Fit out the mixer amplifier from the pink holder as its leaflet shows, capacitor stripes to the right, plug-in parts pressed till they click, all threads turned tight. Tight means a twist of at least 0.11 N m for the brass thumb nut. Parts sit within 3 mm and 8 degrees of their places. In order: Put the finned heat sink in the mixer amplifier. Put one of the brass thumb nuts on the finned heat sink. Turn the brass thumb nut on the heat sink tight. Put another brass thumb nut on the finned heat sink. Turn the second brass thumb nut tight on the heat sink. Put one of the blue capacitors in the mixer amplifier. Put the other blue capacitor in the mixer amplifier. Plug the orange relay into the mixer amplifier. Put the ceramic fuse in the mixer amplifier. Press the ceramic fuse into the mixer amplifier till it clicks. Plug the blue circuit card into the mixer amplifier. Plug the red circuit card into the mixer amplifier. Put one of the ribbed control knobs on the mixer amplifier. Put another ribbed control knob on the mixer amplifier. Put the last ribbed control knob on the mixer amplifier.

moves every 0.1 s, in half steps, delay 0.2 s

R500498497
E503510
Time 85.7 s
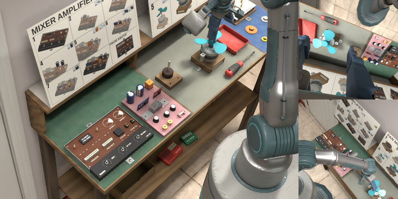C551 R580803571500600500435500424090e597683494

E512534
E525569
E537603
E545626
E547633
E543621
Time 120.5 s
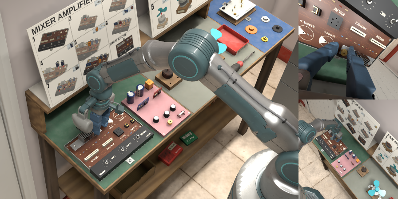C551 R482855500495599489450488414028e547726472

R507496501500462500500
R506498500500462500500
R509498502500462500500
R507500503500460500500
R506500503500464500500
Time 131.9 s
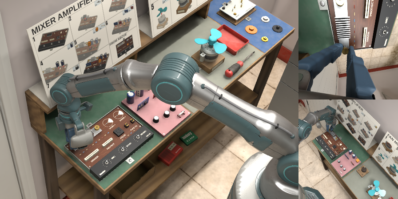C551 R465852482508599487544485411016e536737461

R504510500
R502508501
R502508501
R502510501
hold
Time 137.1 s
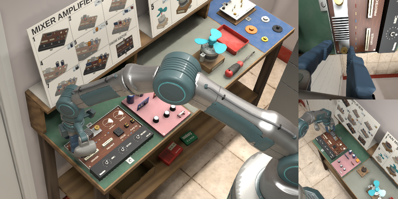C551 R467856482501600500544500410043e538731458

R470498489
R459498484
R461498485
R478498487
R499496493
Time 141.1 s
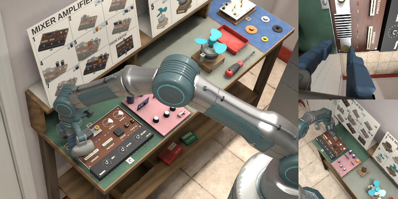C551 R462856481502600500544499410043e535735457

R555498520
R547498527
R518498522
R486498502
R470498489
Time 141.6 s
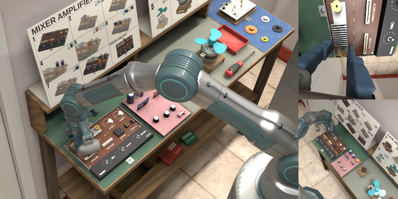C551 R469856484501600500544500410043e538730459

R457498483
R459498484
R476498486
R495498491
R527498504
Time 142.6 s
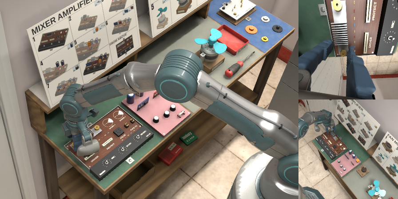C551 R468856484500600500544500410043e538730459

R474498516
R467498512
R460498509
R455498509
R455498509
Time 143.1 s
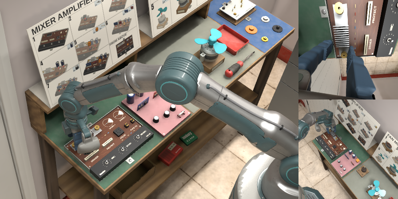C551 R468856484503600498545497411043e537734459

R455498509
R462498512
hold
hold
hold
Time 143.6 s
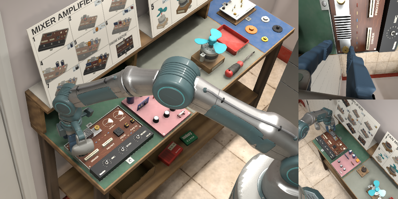C551 R464856482504600499544497410043e535737458

hold
hold
hold
hold
R489498513504498506482
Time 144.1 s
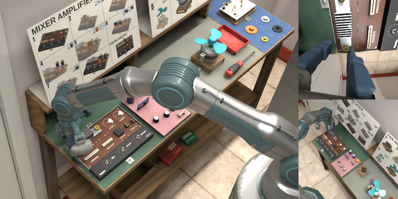C551 R463856482503600498543497410043e535737458

R499498506
R504498500
R509498495
R511498496496492498500
R513498497489486495500
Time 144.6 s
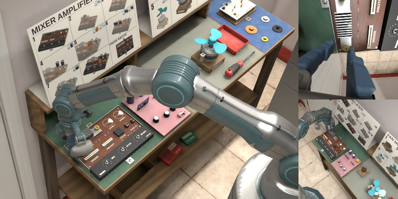C551 R463856482501600500544499410029e536734457

R512498499484482492500
R511498501484482491500
R511498502491476492500
R508498503498470496500
R507498500500466500500
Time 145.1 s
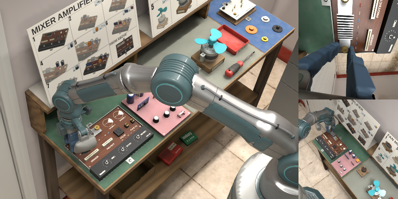C551 R465856481507599490554488417025e535738460

R507498501500464500500
R507498501500464500500
R507498501501464499500
R507498502502464499500
R505498504500464500500
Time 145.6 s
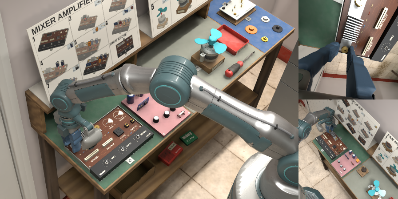C551 R466856482510599492574487434025e535738460

R503500505500466500500
R503502505501468502500
R502502504501478502500
hold
hold
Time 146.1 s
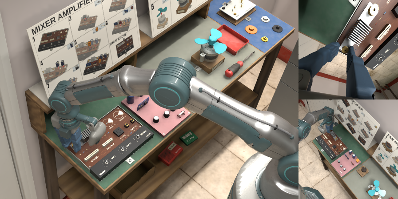C551 R466856482512599495590487459025e535739459

hold
R503502501500502500474
hold
hold
hold
hold
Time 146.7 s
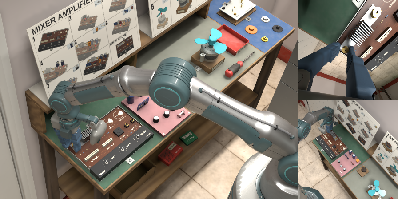C551 R466856482512599496592488463017e535739459

hold
R501502502503508501500
R496504501502524499500
R492506501500538500500
R488506503501544502500
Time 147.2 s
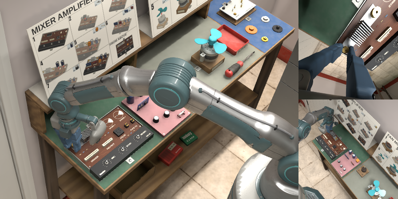C551 R466856483512599496591487461016e534739459

R484506504502544504500
R481506508502544503500
R479506508502544503500
R480506510503542503500
R479506510501542504500
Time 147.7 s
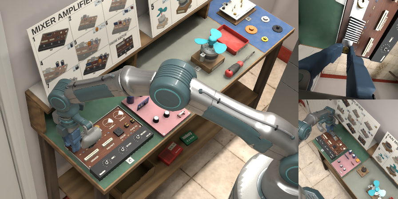C551 R465856482511599491572486432016e534742460

R477506512502544504500
R476506512504544505500
R477506514504544505500
R476506514504544505500
R477506516504544506500
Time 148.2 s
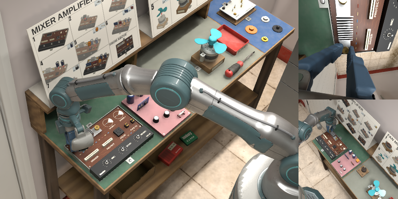C551 R465856482509599488544485411016e534742462

R480506514504534506500
R485504508
R491502504503506505500
R496500499
R498500498
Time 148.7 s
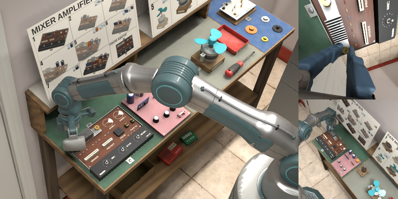C551 R464856482505599487520486403016e535740462

hold
hold
R498500500502502502510
R498500498502502502507
hold
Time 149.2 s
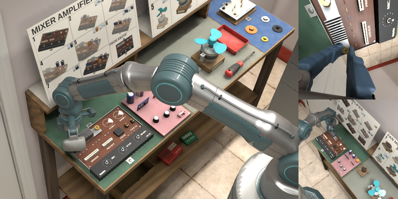C551 R464856482504599488519487403016e536738462

hold
hold
R502498498
R502496498
R502490498
R502482498
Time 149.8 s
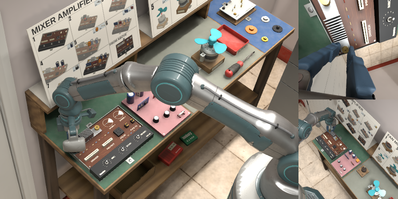C551 R464856482503599488519488403023e536737461

R502476498
R502476500
R502484500
R502490500
hold
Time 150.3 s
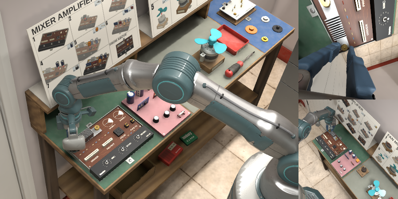C551 R463852481503599488519488403023e537735461

hold
hold
hold
R505496503
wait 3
R506474503500486500514
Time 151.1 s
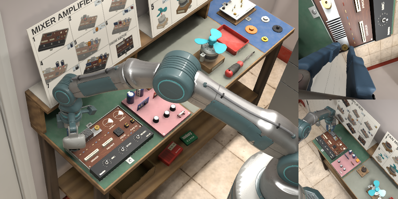C551 R464852482503599488519488403023e537734461

R514452513502474500500
R535444537504468501500
R556456558504468501500
R572470574504468501500
R575478581504468502500
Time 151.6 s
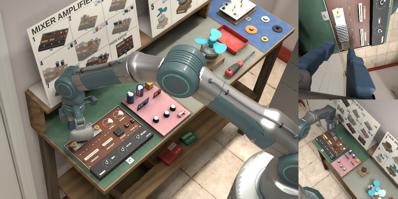C551 R468844486505599491535490407037e540729461

R578486582502468501500
R575490583502466501500
R578494582504466500500
R577494582504468501500
R578494581503468503500
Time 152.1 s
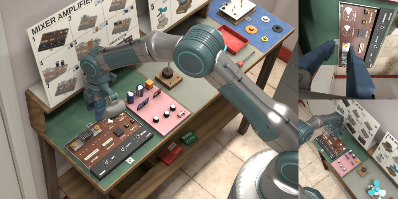C551 R486840506505600494560492421037e549720470

R576496583503468503500
R577498581504468501500
R576500580504468502500
R576500580502468503500
R575504580501468502500
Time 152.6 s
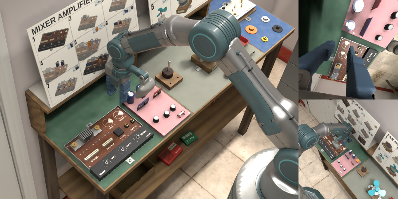C551 R505840527504600498580496440037e559715480

R570506577503468501500
R563512566504468503500
R546520547504468503500
R527526526503470503500
R510518509503480501500
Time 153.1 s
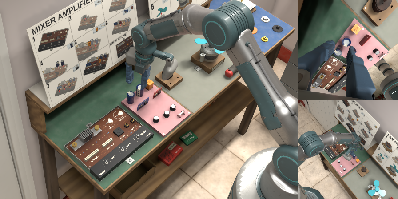C551 R522842546501600499594499465037e569715490

R502506501
hold
hold
hold
hold
R499498494
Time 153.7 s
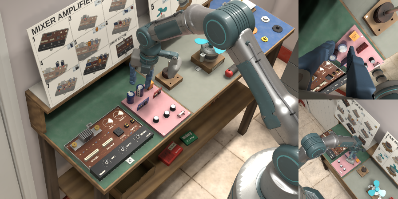C551 R524846548501600500597500476037e570716493

hold
hold
hold
R501504498
R501512498
R501522496
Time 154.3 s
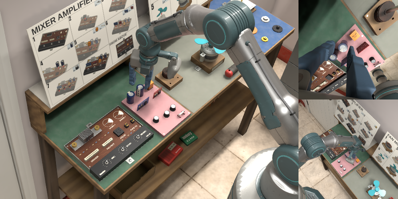C551 R524846547501600501597500476037e570716493

R500528498
R501530498
R501530498
R500522498
R498512499
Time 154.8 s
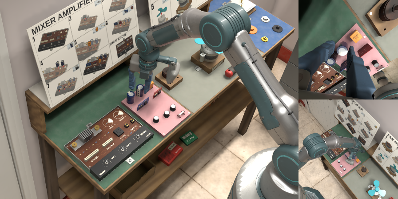C551 R524852547501600500597499476037e568720494

hold
hold
hold
R502498500500500500463
hold
hold
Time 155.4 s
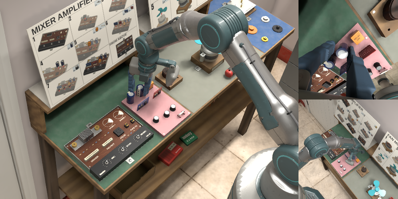C551 R523855547501600501597500476037e567722495

hold
hold
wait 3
R499496494500516500500
R498494492500530500500
R500494492500538500500
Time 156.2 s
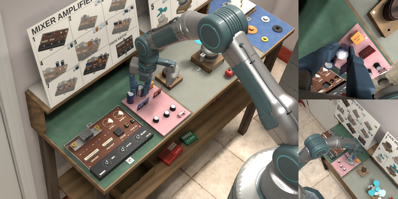C551 R523855547501600500597499476028e567722495

R500496494500538500500
R499498494500540500500
R497498495500540500500
R499498494500538500500
R498496494500538500500
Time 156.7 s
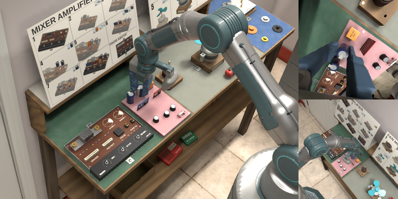C551 R523855546501600500586499448028e567722495

R498496494500538500500
R496496496500538500500
R497498494500538500500
R497498495502538501500
R496498495502538501500
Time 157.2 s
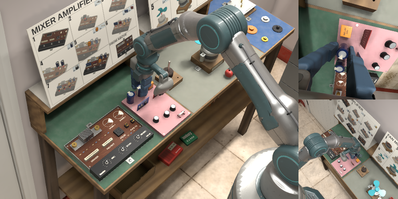C551 R522855545501600500564499423028e567722494

R496496495500538500500
R496496495500538500500
R495496496500538500500
R497498497500540500500
R497498497500536500500
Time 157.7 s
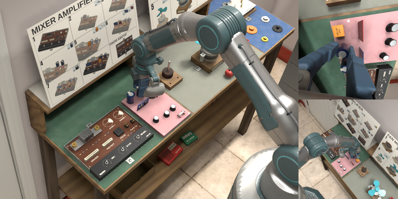C551 R521855545501600500534500406028e566722494

R498498498500524500500
hold
hold
hold
R500496500500500500510
